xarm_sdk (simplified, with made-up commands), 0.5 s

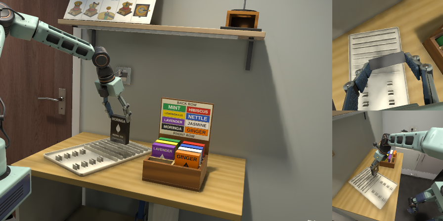R 585 -256 200, 40 -23 -89, -49 -87 0, 86. Base. Camera -654 -468 503, 98 1 -21, 3 -100 8
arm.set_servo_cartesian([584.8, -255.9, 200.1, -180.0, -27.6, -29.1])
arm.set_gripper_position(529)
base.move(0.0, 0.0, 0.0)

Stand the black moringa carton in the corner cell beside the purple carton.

arm.set_servo_cartesian([474.5, -311.2, 213.7, -180.2, -26.9, -22.0])
arm.set_gripper_position(513)
base.move(-0.2, 0.0, 0.0)
